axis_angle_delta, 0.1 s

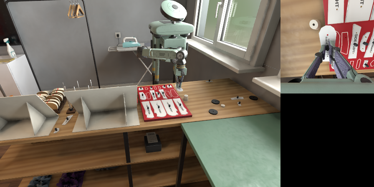R 610 -52 101, 1 0 -100, -5 -100 0, 9. Base. Camera 1706 -427 666, -87 5 -49, 8 100 -4

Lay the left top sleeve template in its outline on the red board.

position: -1.7 -2.4 -2.6; rotation: -0.02 0.17 0.98 4.1; gripper: 0.0
base: 0.0 0.0 0.0
